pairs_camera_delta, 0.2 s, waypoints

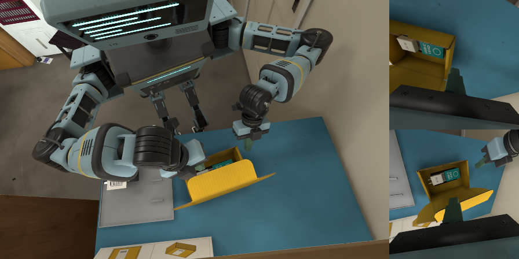R 15 104 532, 45 32 83, 84 -48 -27, 0. L 195 65 690, 8 75 65, 97 -22 14, 0. Base. Camera 798, -9 -38 -92

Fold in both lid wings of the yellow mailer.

R: position x=-41 y=+13 z=-6 rotation rx=-1.8 ry=-4.0 rz=+2.4 | L: position x=+29 y=-6 z=-15 rotation rx=+0.7 ry=-0.3 rz=+0.1 grip=+1 | base forward=+0 left=+0 turn_left=+0.0
